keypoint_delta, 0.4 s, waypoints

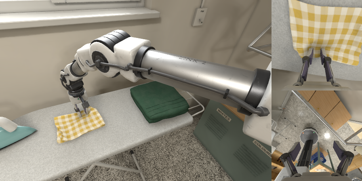R 895 130 398, 0 100 0, 94 0 -35, 96. L -243 563 485, 2 100 -4, -81 0 -58, 23. Camera 1461, 3 64 76, 100 -4 0

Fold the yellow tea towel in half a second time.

R500500501500501499500500499 L502479513504497479514498481
